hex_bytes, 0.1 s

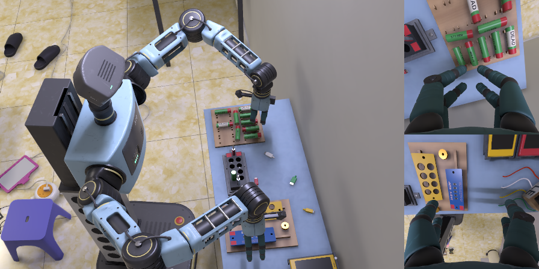R 35 1257 566, 0 100 0, 8 0 -100, 112, tips 19 -66 131, 19 66 131, -19 66 131, -19 -66 131. L 92 1317 1056, -5 100 0, 25 1 97, 17, tips 19 17 131, 19 -16 131, -19 -17 131, -19 16 131. Base. Camera 1411, -7 80 60, 100 9 0

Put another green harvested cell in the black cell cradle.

8008008008008008000008008008008008008008008008008008008007F4817867804818731D95800800800800800800800800800800800800800800800
